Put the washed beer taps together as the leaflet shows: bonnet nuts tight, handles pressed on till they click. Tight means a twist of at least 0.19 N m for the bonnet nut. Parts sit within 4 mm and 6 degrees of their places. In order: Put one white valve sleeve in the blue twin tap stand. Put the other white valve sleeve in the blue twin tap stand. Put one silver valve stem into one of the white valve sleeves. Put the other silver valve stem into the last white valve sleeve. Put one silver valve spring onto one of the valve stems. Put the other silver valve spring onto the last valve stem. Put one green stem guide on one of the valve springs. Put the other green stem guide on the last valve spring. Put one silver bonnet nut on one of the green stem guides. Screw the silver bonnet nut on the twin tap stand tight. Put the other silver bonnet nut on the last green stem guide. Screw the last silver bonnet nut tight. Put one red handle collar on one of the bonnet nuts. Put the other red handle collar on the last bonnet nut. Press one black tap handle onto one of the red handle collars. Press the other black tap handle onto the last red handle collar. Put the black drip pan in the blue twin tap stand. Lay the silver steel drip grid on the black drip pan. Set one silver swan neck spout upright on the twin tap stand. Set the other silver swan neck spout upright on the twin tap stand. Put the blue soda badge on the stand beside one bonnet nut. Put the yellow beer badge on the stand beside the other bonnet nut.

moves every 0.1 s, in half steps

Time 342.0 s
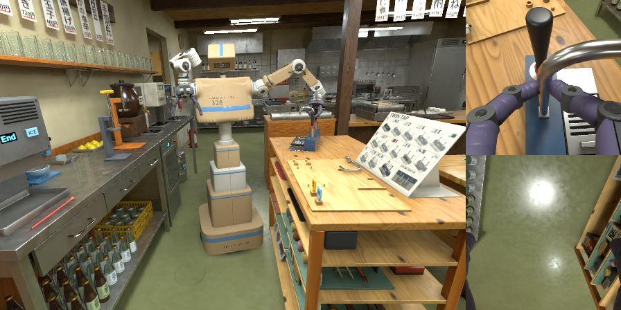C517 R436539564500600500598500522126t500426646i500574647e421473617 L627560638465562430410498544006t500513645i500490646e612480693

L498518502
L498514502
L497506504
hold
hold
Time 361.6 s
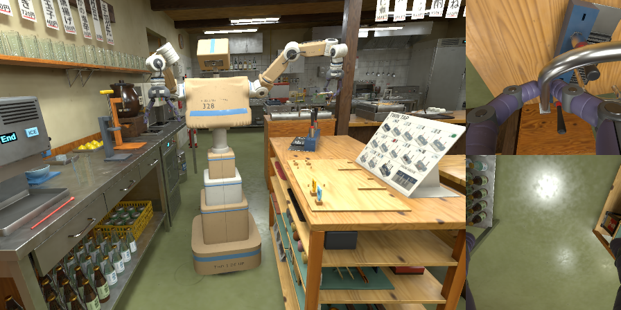C517 R417539520500600500599500513126t500426646i500574647e406473571 L639525605506596528402500520006t500514646i500491646e582463617

B430513491
B431513491
B432513491
B433513491
B437512491
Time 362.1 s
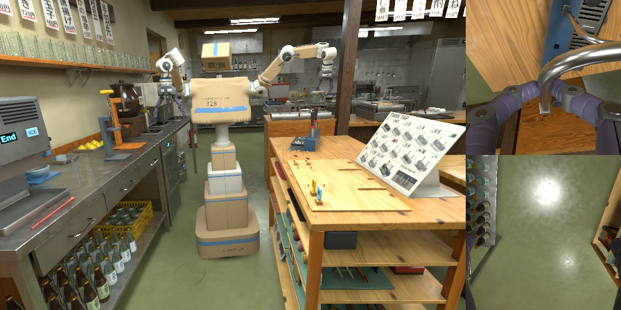C517 R415539561500600500600500510126t500426646i500574647e406473612 L640525637507596527403500523006t500514646i500491646e584464651

B440511491
B444510492
B448510493
B451509493
B456508494
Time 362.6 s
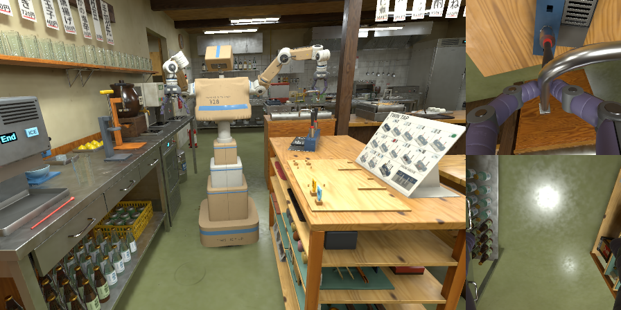C517 R414539592500600500600500507126t500426646i500574647e407473645 L642525662508596527404500526006t500514646i500491646e585464679

B461507495
B466506495
B470506496
B476505497
B482503497
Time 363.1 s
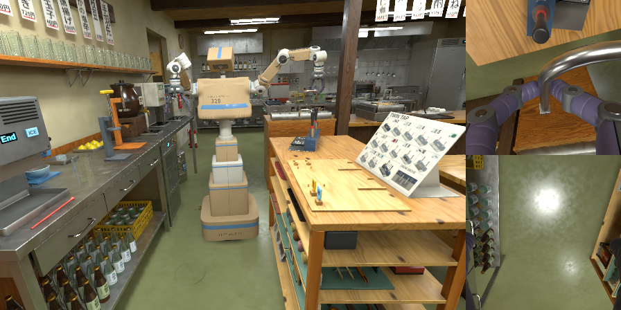C517 R414539610500600500600500505126t500426646i500574647e408473664 L643525676508596527404500528006t500514646i500491646e587464695

B488502498
B494501499
hold
hold
Lt500483492i500519491
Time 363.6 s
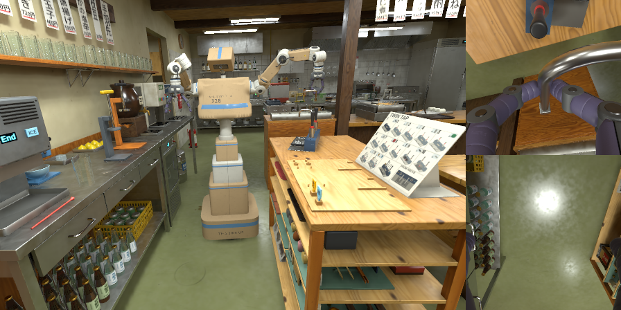C517 R414539612500600500600500505126t500426646i500574647e408473668 L643525678508596527404500528006t500514646i500491646e587464698

hold
hold
hold
hold
L489496494493502503500
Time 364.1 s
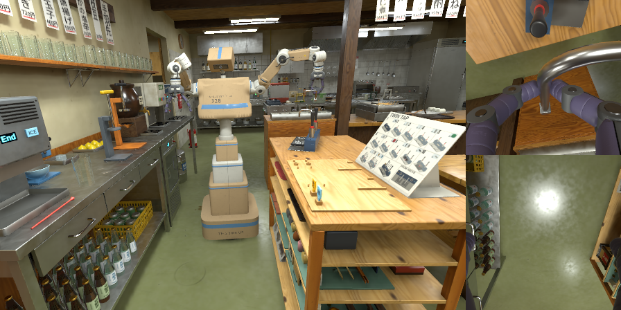C517 R414539612500600500600500505126t500426646i500574647e408473668 L642525678508596526404500528006t500513646i500491646e587463698

L483496484487504504500
L482494486480506506500
L486494489476506507500
L487496491474506509500
L486498489476508509500
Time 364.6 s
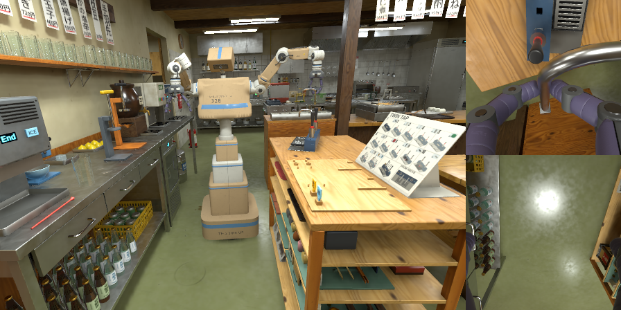C517 R414539612500600500600500505126t500426646i500574647e408473668 L639525672502600506406500534006t500513646i500491646e587460703

L484496487482506507500
L486496489491502502500
L489496494496500501500
hold
hold
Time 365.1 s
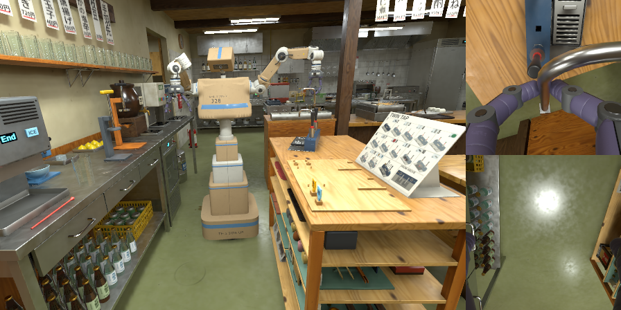C517 R414539612500600500600500505126t500426646i500574647e408473668 L637525670500600499406500535006t500513646i500491646e586459704

hold
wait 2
L497496504
hold
hold
B500500501
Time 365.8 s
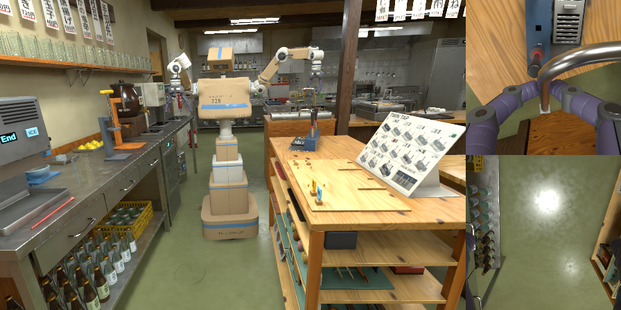C517 R414539612500600500600500505126t500426646i500574647e408473668 L637525670500600499406500535006t500513646i500491646e587459705

B505499508
B515498520
B524497533
B530496541
L498496502 B533496545
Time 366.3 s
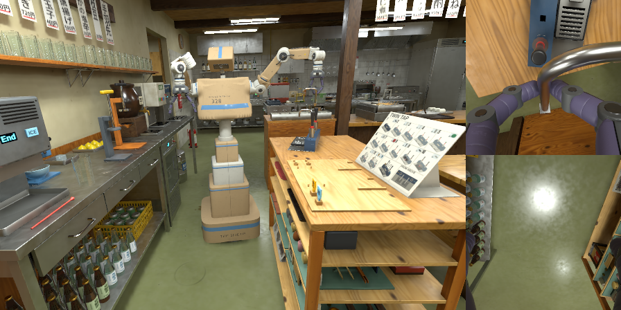C517 R425539597500600500599500514126t500426646i500574647e415474652 L642525675500600499404500526006t500513646i500491646e589459705

B531496542
B527496536
B517498523
B507499510
hold
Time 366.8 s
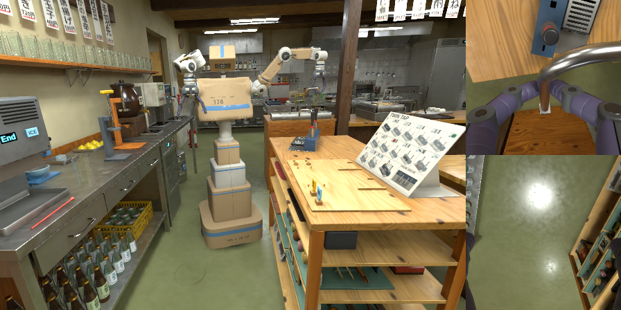C517 R440539580500600500597500525126t500426646i500574647e423473634 L647525682500600499401500516006t500513646i500491646e590459706

hold
hold
hold
hold
hold
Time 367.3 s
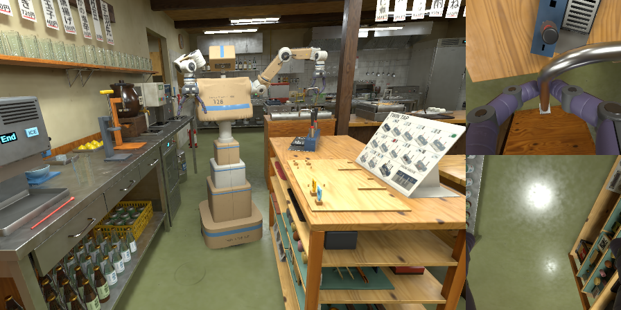C517 R440539581500600500597500525126t500426646i500574647e423473634 L647525682500600499401500516006t500513646i500491646e591459706

hold
L488478489496502501500
L483462474489502502500
L479450463481506502500
L475444460473508505500
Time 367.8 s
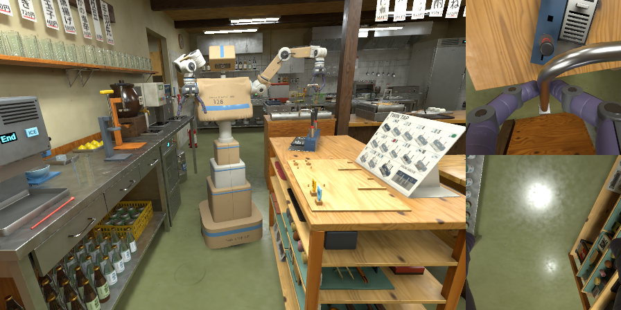C517 R440539581500600500597500525126t500426646i500574647e423473634 L644518676499600491402501518006t500513645i500491646e591457711

L475450462468510508500
L476458465468510508500
L479466463468510508500
L479478463468510508500
L479496463467510510500
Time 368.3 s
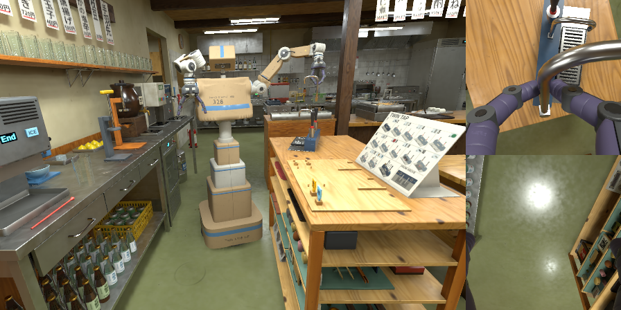C517 R440539581500600500597500525126t500426646i500574647e423473634 L639508664490592463404501527006t500513645i500491646e594458721

L480514467469510510500
L482532476469510510500
L488546487469510510500
L493556496467510512500
L496562501469508512500
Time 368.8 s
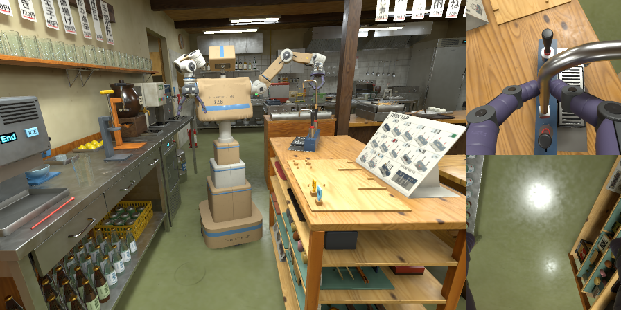C517 R440539581500600500597500525126t500426646i500574647e423473634 L635518657477576439407501536006t500513645i500491646e599461723

L498574502471508511500
L499582504476508509500
L497588504484506507500
L497586504
L495576503
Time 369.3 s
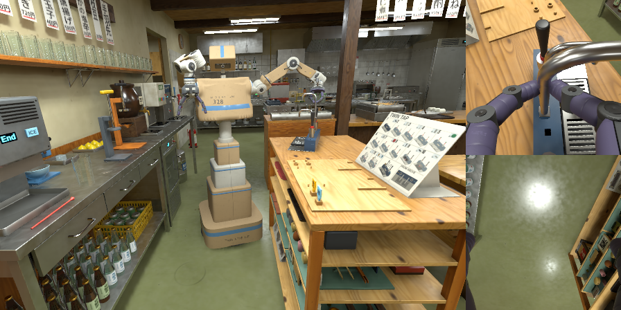C517 R440539581500600500597500525126t500426646i500574647e423473634 L636541657468562428409501541006t500513645i500491646e609474722

L495558503
L495540503
L497526504
L497512504
hold
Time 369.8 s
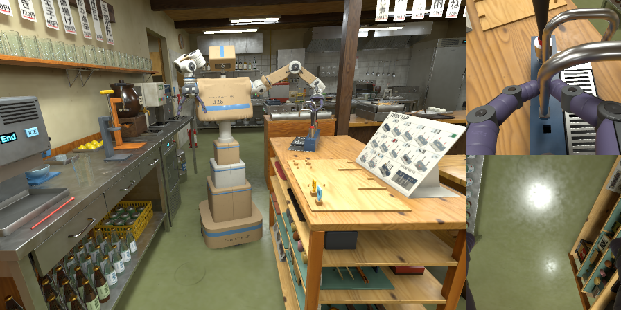C517 R440539581500600500597500525126t500426646i500574647e423473634 L636552657468562428409501541006t500513645i500491646e612480719

hold
hold
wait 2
L498494500
hold
hold
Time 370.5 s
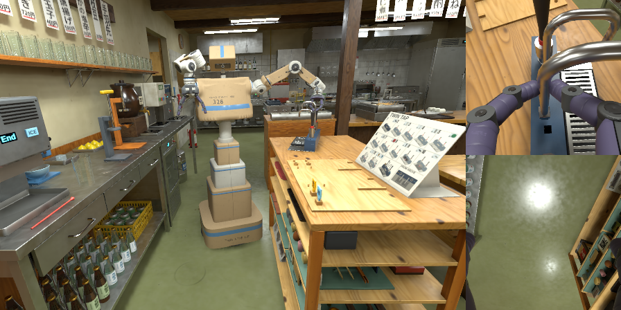C517 R440539581500600500597500525126t500426646i500574647e423473634 L636552657469562428409501541006t500513645i500491646e612480719

hold
L501502515500500502500
L506508524501500504500
L505510525
L502506521502502502500
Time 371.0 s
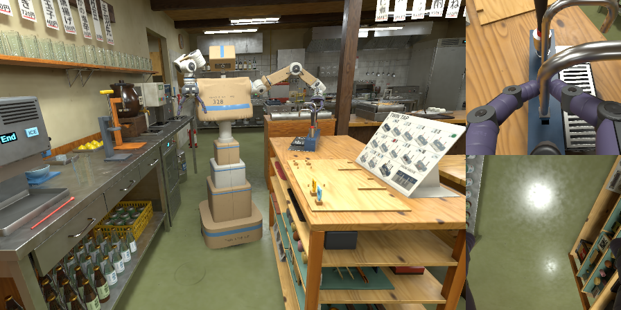C517 R440539581500600500597500525126t500426646i500574647e423473634 L637555661467562429409499541006t500513645i500491646e613482722

L500502512
hold
hold
hold
L497498504
